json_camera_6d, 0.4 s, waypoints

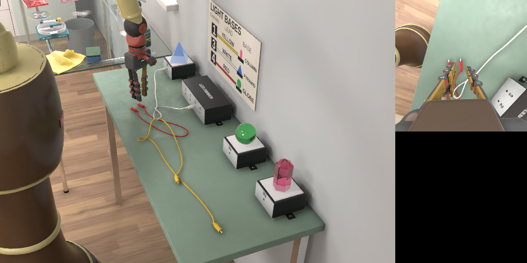R -221 -149 1871, -1 81 59, 66 -44 61, 28. Base. Camera 1026, 1 -82 -58
{"arm": {"position": [-0.221, -0.149, 1.871], "rotation": [-0.751, -0.391, 0.533, 0.661, -0.435, 0.612], "gripper": 0.028}, "base": [0.000, 0.000, 0.000]}

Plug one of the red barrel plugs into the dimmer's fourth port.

{"arm": {"position": [-0.214, -0.109, 1.890], "rotation": [-0.757, -0.387, 0.527, 0.654, -0.440, 0.616], "gripper": 0.028}, "base": [0.000, 0.000, 0.000]}
